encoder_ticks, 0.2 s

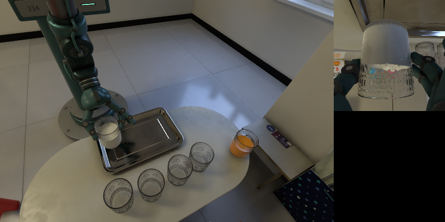R joints -6 80 122 0 -68 -89, 556 55 510, 72 7 -69, -10 99 0, 67, tips 0 -49 144, 35 79 145, 12 36 146, -12 37 146, -35 79 145. Camera 925 56 990, -57 34 -75, 45 89 7
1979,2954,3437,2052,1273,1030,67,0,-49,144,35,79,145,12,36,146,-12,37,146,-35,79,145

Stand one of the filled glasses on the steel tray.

1951,2975,3419,2041,1271,1015,53,0,-19,141,35,79,145,12,13,141,-12,13,141,-35,79,145
